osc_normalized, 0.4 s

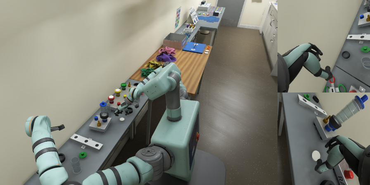R 479 -253 838, 0 0 -100, 81 58 0, 30, tips 13 10 91, 13 69 91, 5 37 62. L 575 295 1076, 0 0 -100, -90 44 0, 29, tips 13 -11 91, 13 -68 92, 5 -36 62. Base. Camera -52 687 1764, 33 -76 -56, -91 -40 2

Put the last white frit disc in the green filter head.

[0.000, -0.004, -0.087, 0.000, 0.000, 0.000, 0.24, 0.000, 0.000, 0.000, 0.000, 0.000, 0.000, 0.000, 0.000, 0.000, 0.000, 0.000, 0.000, 0.000, 0.000, 0.000, 0.29, 0.000, 0.000, 0.000, 0.000, 0.000, 0.000, 0.000, 0.000, 0.000, 0.000, 0.000, 0.000]
